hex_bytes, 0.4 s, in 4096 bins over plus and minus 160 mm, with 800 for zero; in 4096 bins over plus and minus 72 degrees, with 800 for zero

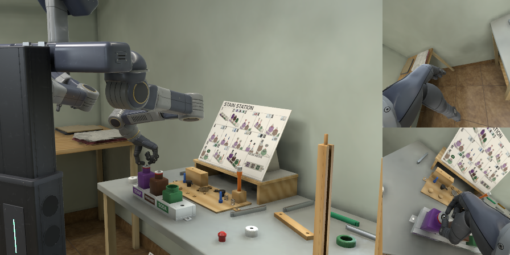R -179 436 1641, 0 100 0, 90 0 44, 5, tips 18 32 106, 18 59 108, 6 44 71, -9 41 63, -22 40 57. L -578 236 1944, 0 100 0, -45 0 -89, 96, tips 15 12 123, 21 -106 124, 4 -106 125, -13 -107 122, -28 -104 102. Base. Camera 564, 0 17 99, 100 0 0

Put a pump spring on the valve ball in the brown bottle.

65498C5677FF7FF867D977F37D37FF7F38567F98018018128007FF8147FB7FD80C7FA800802800800800000800800800800800800800800800800800800800800800800800800
